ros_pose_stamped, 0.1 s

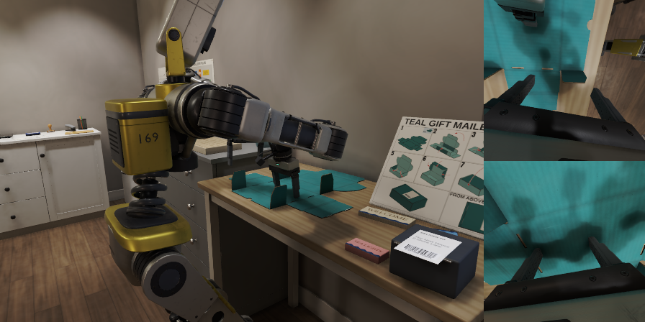R 433 41 16, 14 0 -99, 0 100 0, 90. L 365 201 103, -10 -2 -100, -98 15 9, 109. Base. Camera -278 -805 386, 52 83 -23, 84 -54 -4
right_pose: {position: {x: 0.4334, y: 0.0415, z: 0.0159}, orientation: {x: -0.001, y: 0.997, z: 0.000, w: 0.072}}
right_gripper: {position: 0.0900}
left_pose: {position: {x: 0.3653, y: 0.2006, z: 0.1030}, orientation: {x: 0.650, y: -0.759, z: -0.024, w: 0.043}}
left_gripper: {position: 0.1088}
base: {forward: 0.0000, left: 0.0000, turn_left: 0.000}

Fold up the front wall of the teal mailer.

right_pose: {position: {x: 0.4335, y: 0.0415, z: 0.0011}, orientation: {x: -0.002, y: 0.998, z: 0.000, w: 0.070}}
right_gripper: {position: 0.0904}
left_pose: {position: {x: 0.3482, y: 0.2028, z: 0.1030}, orientation: {x: 0.701, y: -0.710, z: -0.049, w: 0.048}}
base: {forward: -0.0001, left: 0.0000, turn_left: 0.000}
